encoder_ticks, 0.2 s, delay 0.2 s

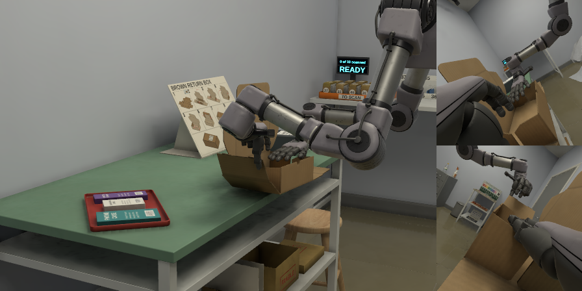R joints 11 8 80 73 -89 -82, 439 -125 862, -4 48 -88, 14 87 47, 29, tips 55 104 74, 30 143 97, 5 154 102, -20 144 98, -44 122 86. L joints 3 26 110 88 -84 -60, 418 189 990, 3 -45 -89, -19 87 -45, 64, tips 15 -7 125, 24 -86 125, 5 -86 125, -11 -40 66, -27 -37 60. Torso joints 568. Base. Camera -279 1768 1379, 46 -87 -21, -88 -47 0
2177,2142,2955,2882,1035,1119,29,55,104,74,30,143,97,5,154,102,-20,144,98,-44,122,86,2080,2349,3295,3045,1091,1365,64,15,-7,125,24,-86,125,5,-86,125,-11,-40,66,-27,-37,60,568,0,0,2048

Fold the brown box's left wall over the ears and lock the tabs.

2171,2138,2948,2875,1040,1109,30,56,103,75,31,143,97,5,154,102,-21,145,97,-44,121,87,2086,2243,3387,2946,1036,1457,60,15,-10,125,24,-86,125,5,-85,125,-11,-40,66,-27,-37,60,567,0,0,2048
